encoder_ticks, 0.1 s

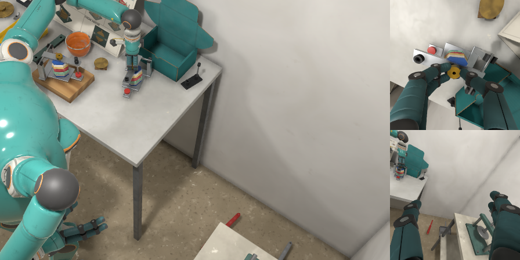R joints 168 65 75 144 -132 -115 -131, 155 -370 347, 90 42 -9, 40 -76 52, 126, tips 0 -75 146, 12 74 147, -12 74 147. L joints 76 79 -61 105 -88 87 117, 455 320 117, 2 0 -100, 30 95 0, 16, tips 0 17 145, 12 -15 146, -12 -16 146. Torso joints 474. Base. Camera 143 -971 1629, 25 51 -83, 95 -31 10
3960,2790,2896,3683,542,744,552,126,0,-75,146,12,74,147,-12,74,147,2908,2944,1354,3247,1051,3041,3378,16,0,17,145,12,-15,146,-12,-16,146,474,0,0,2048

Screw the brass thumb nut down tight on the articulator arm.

3961,2790,2895,3683,541,743,552,126,0,-75,146,12,74,147,-12,74,147,2912,2944,1346,3246,1052,3036,3041,1,0,-4,136,12,1,140,-12,0,140,474,0,0,2048
